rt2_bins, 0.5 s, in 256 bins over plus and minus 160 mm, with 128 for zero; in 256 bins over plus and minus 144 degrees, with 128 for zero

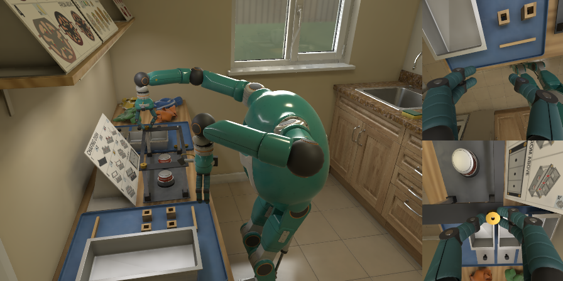R 573 -294 186, 1 1 -100, 100 3 1, 20, tips 0 -20 146, 12 16 147, -12 18 147. L 360 343 199, 0 1 -100, -25 -97 -1, 57, tips 0 38 145, 12 -37 147, -12 -37 147. Base. Camera 456 1148 775, -13 -89 -43, -99 15 -1

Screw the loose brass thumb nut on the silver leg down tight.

0 128 130 128 128 129 76 255 128 146 119 128 114 122 128 113 122 128 128 128 128 128 128 139 128 128 128 128 128 128 128 128 128 128 128 128
